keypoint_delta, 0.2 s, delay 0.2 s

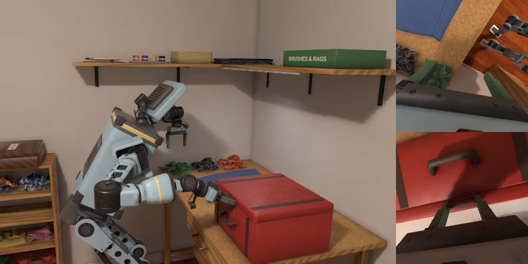R 139 573 1356, 86 43 29, -32 -1 95, 60. L -126 525 2073, 0 100 0, -81 0 -59, 110. Base. Camera 767, 0 21 98, 100 -2 0

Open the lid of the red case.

R502483502498499503502500495 L501500500
